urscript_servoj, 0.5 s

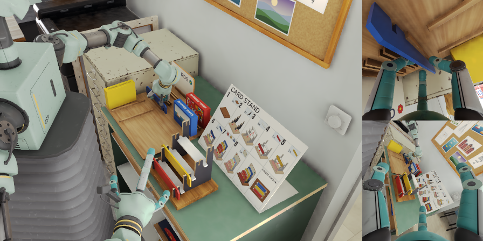R joints 23 55 -2 103 164 -93 43, 423 -250 366, 8 99 -11, 97 -5 25, 142, tips 0 -82 147, 71 41 147, -71 41 147. L joints 69 62 -99 91 104 -116 107, 378 531 55, -31 47 -83, -84 -55 0, 32, tips 0 24 147, 20 -12 147, -20 -12 146. Torso joints 452. Base. Camera 527 -798 1017, -2 76 -64, 100 3 1
servoj([0.3995, 0.9633, -0.0322, 1.7952, 2.8659, -1.6217, 0.7574]) # right
rq_move(0) # right
set_thumb([0.000, -0.082, 0.147]) # right
set_index([0.071, 0.041, 0.147]) # right
set_middle([-0.071, 0.041, 0.147]) # right
servoj([1.2059, 1.0825, -1.7202, 1.5798, 1.8135, -2.0257, 1.8614]) # left
rq_move(198) # left
set_thumb([0.000, 0.024, 0.147]) # left
set_index([0.020, -0.012, 0.147]) # left
set_middle([-0.020, -0.012, 0.146]) # left
set_torso([0.452])
set_base([0.000, 0.000, 0.0000])

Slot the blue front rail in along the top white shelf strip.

servoj([1.2013, 1.0833, -1.7186, 1.5793, 1.8065, -2.0190, 1.8573]) # left
rq_move(215) # left
set_thumb([0.000, 0.019, 0.147]) # left
set_index([0.016, -0.009, 0.147]) # left
set_middle([-0.017, -0.010, 0.147]) # left
